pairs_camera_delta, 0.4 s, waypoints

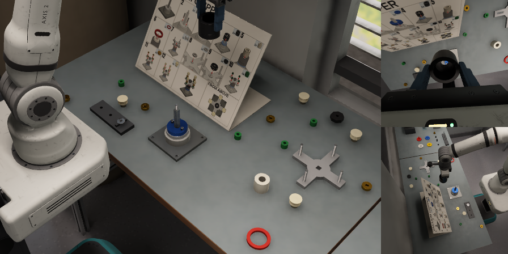R 48 -268 1285, -1 71 71, 60 57 -56, 57. Base. Camera 1068, 0 -70 -71

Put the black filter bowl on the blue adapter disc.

position x=-1 y=+0 z=-1 rotation rx=+0.1 ry=+0.1 rz=-0.1 grip=-13 | base forward=-84 left=+0 turn_left=+0.0
